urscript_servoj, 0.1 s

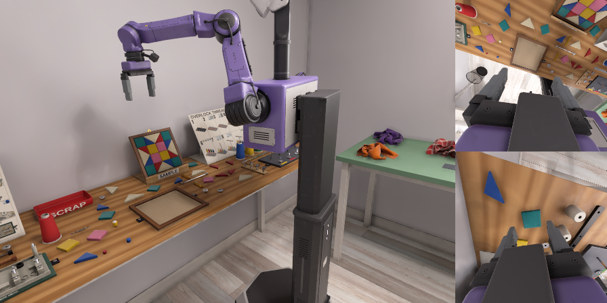R joints 108 71 37 58 95 76 -148, 459 -653 71, 0 0 -100, -96 -26 0, 63. L joints 164 -17 -36 93 54 -101 -4, 450 364 450, 0 0 -100, 0 -100 0, 94. Torso joints 835. Base. Camera -441 1014 577, 57 -75 -33, -81 -59 -5
servoj([1.8881, 1.2368, 0.6518, 1.0089, 1.6508, 1.3240, -2.5892]) # right
rq_move(84) # right
servoj([2.8654, -0.2972, -0.6309, 1.6232, 0.9491, -1.7688, -0.0733]) # left
rq_move(0) # left
set_torso([0.835])
set_base([0.000, 0.000, 0.0000])

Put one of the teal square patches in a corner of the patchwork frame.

servoj([1.7649, 1.1992, 0.6811, 0.9642, 1.7411, 1.2413, -2.5334]) # right
servoj([2.8641, -0.2971, -0.6301, 1.6215, 0.9496, -1.7695, -0.0716]) # left
set_base([0.000, 0.000, -0.0005])
